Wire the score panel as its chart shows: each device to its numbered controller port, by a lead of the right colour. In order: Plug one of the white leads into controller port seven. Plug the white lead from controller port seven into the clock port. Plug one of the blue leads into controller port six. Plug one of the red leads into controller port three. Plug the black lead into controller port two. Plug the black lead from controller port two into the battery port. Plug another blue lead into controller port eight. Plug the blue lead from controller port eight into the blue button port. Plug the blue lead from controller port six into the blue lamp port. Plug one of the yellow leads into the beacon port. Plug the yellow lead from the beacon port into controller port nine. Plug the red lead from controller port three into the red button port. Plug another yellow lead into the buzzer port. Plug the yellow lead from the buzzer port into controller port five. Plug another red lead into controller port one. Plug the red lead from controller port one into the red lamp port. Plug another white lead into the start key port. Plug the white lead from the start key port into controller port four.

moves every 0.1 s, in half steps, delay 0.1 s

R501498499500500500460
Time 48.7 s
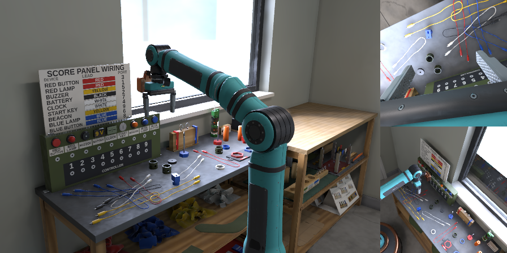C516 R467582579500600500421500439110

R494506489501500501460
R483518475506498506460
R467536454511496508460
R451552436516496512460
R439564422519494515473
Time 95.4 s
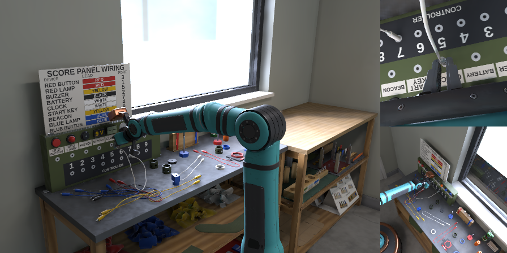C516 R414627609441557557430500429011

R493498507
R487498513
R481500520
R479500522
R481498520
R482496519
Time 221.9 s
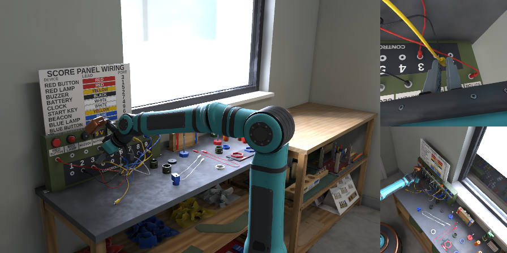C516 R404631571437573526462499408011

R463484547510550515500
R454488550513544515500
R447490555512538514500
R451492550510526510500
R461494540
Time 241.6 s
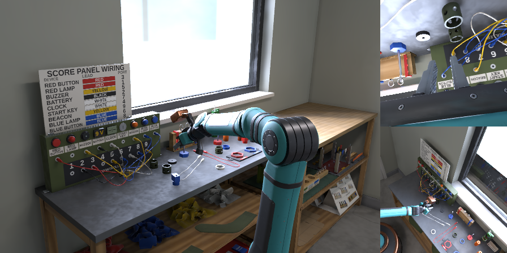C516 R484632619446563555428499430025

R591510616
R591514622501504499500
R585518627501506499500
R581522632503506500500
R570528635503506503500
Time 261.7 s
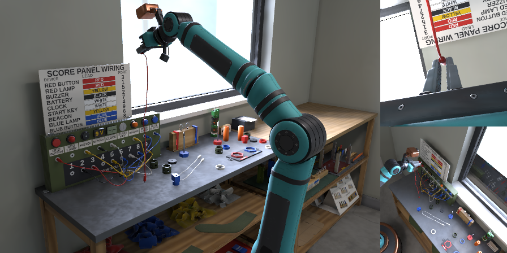C516 R448521583435542564430500428011

hold
hold
hold
hold
hold
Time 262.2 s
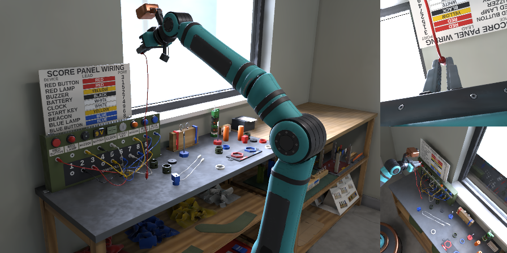C516 R448521583435542564430500428011

hold
hold
hold
hold
hold
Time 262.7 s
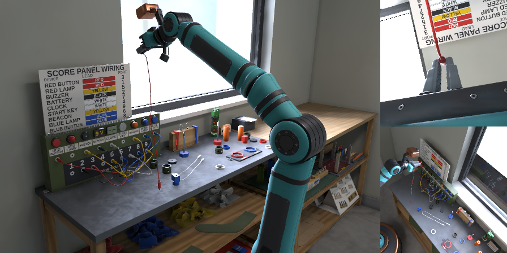C516 R448521583435542564430500428011

hold
hold
hold
hold
hold
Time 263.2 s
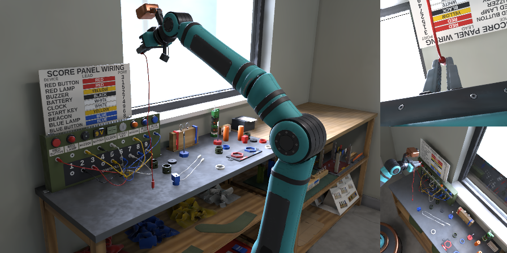C516 R448521583435542564430500428011

hold
hold
hold
hold
hold
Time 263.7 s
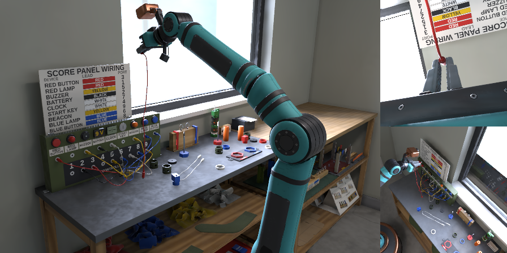C516 R448521583435542564430500428011

hold
hold
hold
hold
hold
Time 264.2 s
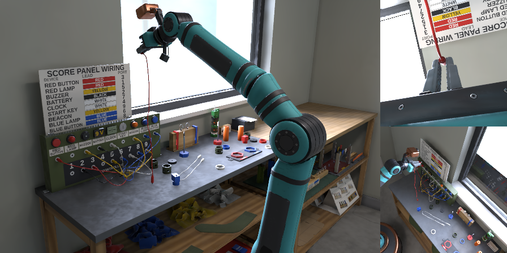C516 R448521583435542564430500428011

hold
hold
hold
hold
hold
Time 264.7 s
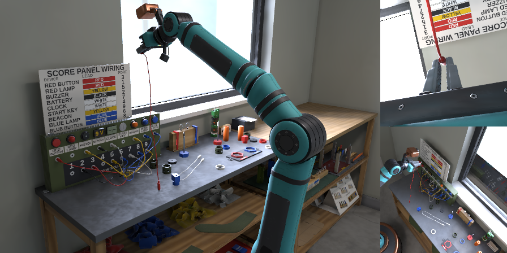C516 R448521583435542564430500428011

hold
hold
hold
hold
hold
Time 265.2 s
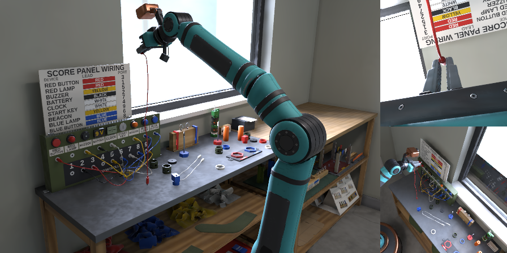C516 R448521583435542564430500428011

hold
hold
hold
hold
hold
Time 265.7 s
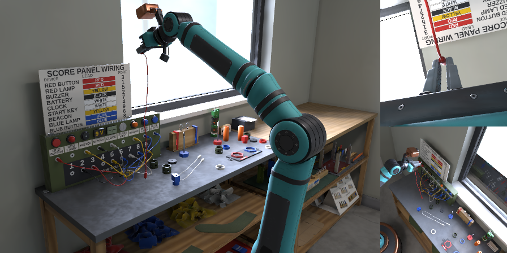C516 R448521583435542564430500428011

hold
hold
hold
hold
hold
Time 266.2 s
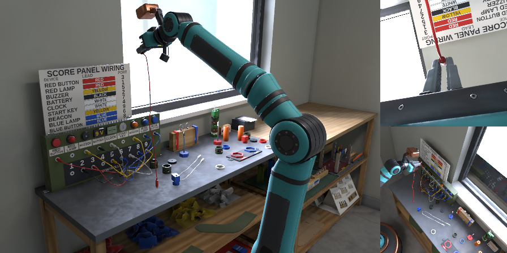C516 R448521583435542564430500428011

hold
hold
hold
hold
hold
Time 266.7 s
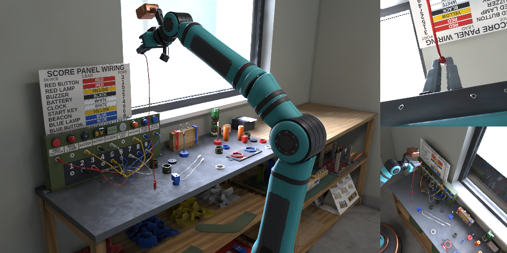C516 R448521583435542564430500428011

hold
hold
hold
hold
hold
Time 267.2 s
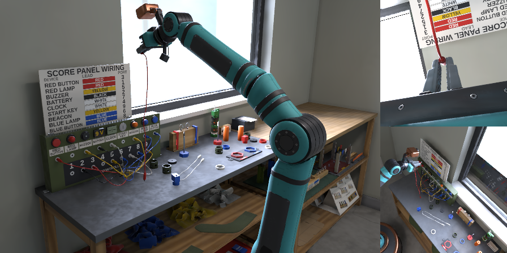C516 R448521583435542564430500428011

hold
hold
hold
hold
hold
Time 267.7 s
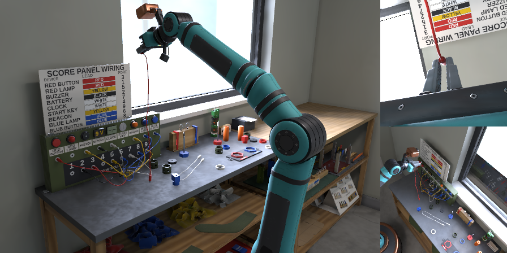C516 R448521583435542564430500428011

hold
hold
hold
hold
hold
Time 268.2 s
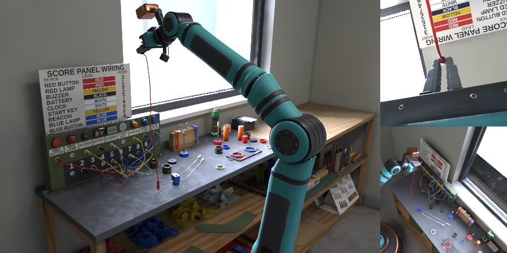C516 R448521583435542564430500428011

hold
hold
hold
R500502494
R500506492499500499500
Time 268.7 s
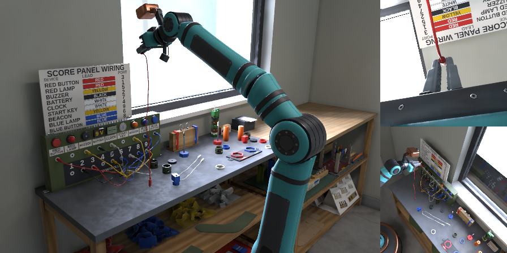C516 R448521583435542564430500428011

R497510486
R494512483
R493514479
R490514476
R490514473499500499500
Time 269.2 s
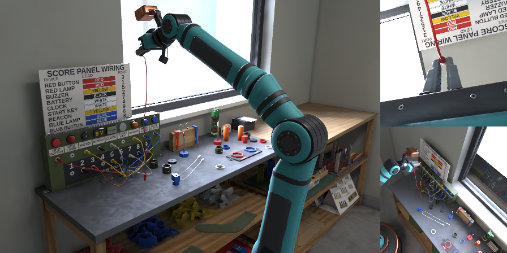C516 R447523581435543563430500429011

R487516470
R483520466
R481526462497498500500
R478534456
R474544449496498499500
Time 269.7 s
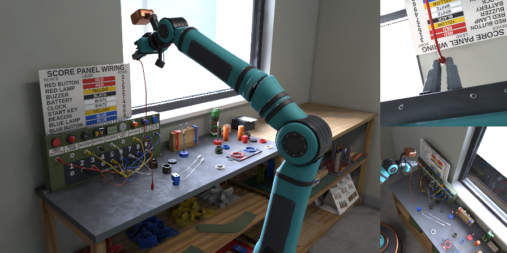C516 R444527575436543563430500428011

R467562440496500496500
R459578430
R455594423496500496500
R454604419496500496500
R452612417494498494500
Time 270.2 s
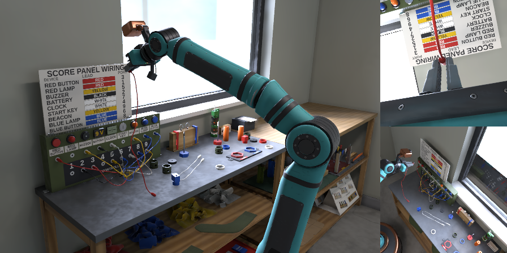C516 R438538566436546562430500429011

R454618419494498494500
R454626421494498494500
R455630426
R457634430496500496500
R459636436
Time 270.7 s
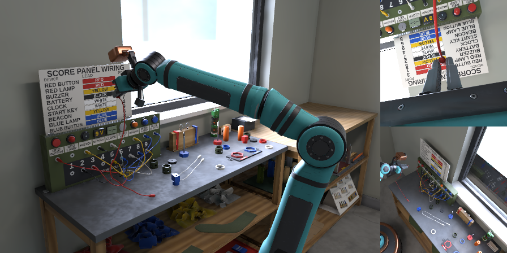C516 R428563550438549561430500428011

R461640443497500497500
R462642450
R463646458
R463648467
R463650478
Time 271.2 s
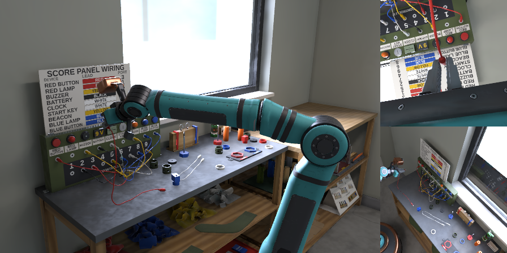C516 R421586541439551560430500429011

R464650488
R466650501501498501500
R465650510503498503500
R462646522504498504500
R459644530504500507500
